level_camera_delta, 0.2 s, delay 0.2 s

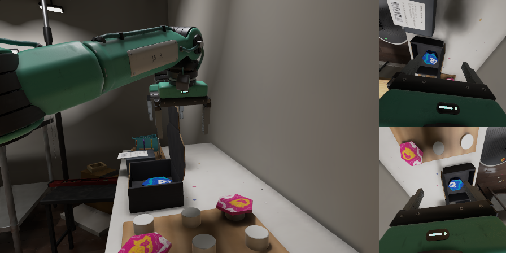R -21 115 600, -4 98 22, -98 1 -21, 104. L -92 119 910, 5 98 -20, 98 0 22, 104. Base. Camera 345, -1 17 99, 100 3 0

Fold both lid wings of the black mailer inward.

R497551512500499501429 L504546493500500501435 B500500500
